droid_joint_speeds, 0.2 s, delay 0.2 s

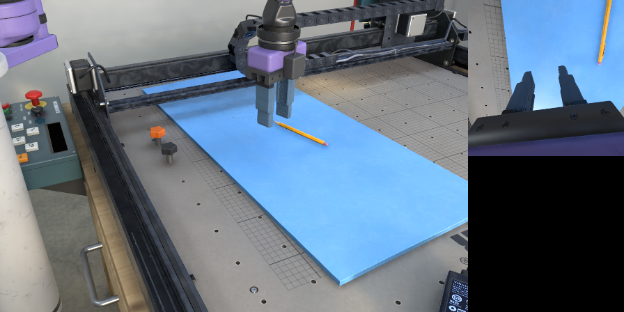R joints -2 -37 47 104 0 29 65, 432 248 108, 0 0 -100, 42 91 0, 40. Camera 598 -428 437, -29 81 -51, 94 33 -1

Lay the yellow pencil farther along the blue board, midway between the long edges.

[-0.42, 0.23, 0.57, -0.99, 0.07, 0.45, 0.16, 0.58]
